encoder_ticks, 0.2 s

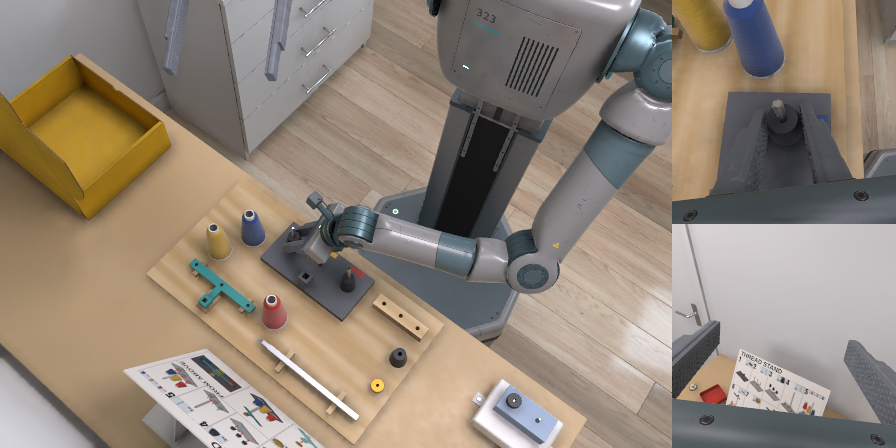R joints 66 66 -8 140 -103 84 49, 518 -310 721, 89 36 -29, 33 -93 -13, 128. L joints 33 -2 -73 87 -139 63 -17, 418 -281 55, 0 -59 -81, -100 0 0, 33. Torso joints 883. Camera 969 93 1403, -42 -20 -89, -48 88 2
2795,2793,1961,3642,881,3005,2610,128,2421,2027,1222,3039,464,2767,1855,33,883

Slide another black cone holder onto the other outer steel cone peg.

2795,2793,1961,3642,880,3005,2610,128,2417,2025,1217,3027,459,2760,1850,23,883
